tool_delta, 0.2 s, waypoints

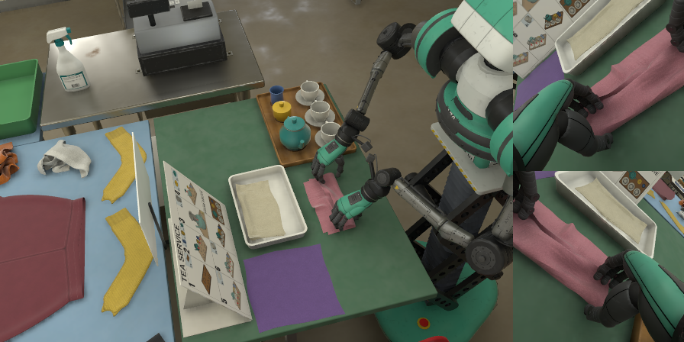R 156 1265 1129, 5 100 -6, -94 2 -34, 42, tips 15 18 124, 21 75 126, 4 75 125, -13 76 122, -27 77 109. L 192 1265 952, 1 100 5, 99 -2 14, 42, tips 15 -18 124, 21 -75 126, 4 -76 125, -13 -75 121, -28 -77 109. Base. Camera 1282, -5 73 68, 100 7 0

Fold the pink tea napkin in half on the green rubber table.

R500500504494500501503t500500500i500500500m500507502r500500500l500500500 L500500504505501500502t500499500i500500500m500494502r500500500l500500500 B500499500
